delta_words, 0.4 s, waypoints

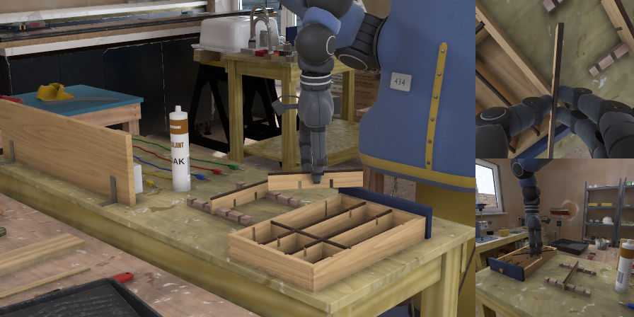R 148 442 1428, 2 100 10, -4 -10 99, 0, tips 0 -12 176, 15 10 178, -15 10 178. Camera 550, -1 28 96, 100 2 0

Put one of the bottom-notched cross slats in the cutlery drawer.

R right 45 down 2 near 39 cw 30 tipleft 1t500521489i500483492m500483492
